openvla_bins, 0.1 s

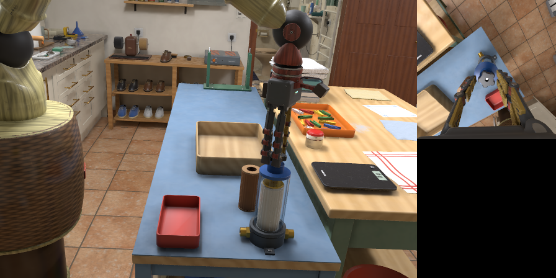R 160 30 895, -5 93 37, -52 29 -80, 54. Base. Camera 597, 5 -93 -37

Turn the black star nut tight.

128 128 128 128 128 128 55 128 128 128
